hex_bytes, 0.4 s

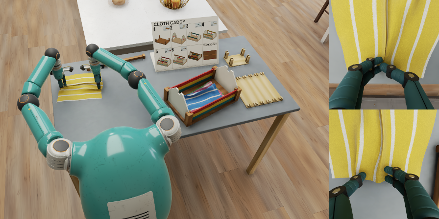R -335 1210 1203, -1 100 4, -24 -4 97, 41, tips 0 -50 146, 12 8 147, -12 8 147. L -530 1210 1155, 0 100 3, 23 2 -97, 0, tips 0 -1 139, 12 -11 148, -12 -11 148. Base. Camera 2090, 4 77 64, 100 -5 0

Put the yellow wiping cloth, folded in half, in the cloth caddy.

800800800800800800AD5800800800800800800800800800800800800800800800F12800912854800800800800800800800800800
